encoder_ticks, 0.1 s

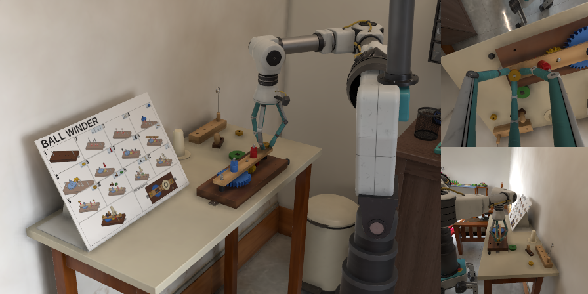R joints 38 88 -36 124 -93 89 -168, 353 -360 77, 0 0 -100, 92 39 0, 23, tips 0 -18 199, 15 10 199, -16 9 199. Torso joints 300. Base. Camera 63 1324 869, 23 -88 -43, -97 -25 1
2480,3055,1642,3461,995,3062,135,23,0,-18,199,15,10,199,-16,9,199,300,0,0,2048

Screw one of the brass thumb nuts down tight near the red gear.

2479,3053,1644,3460,996,3065,334,8,0,3,192,-9,-6,188,9,-4,188,300,0,0,2048
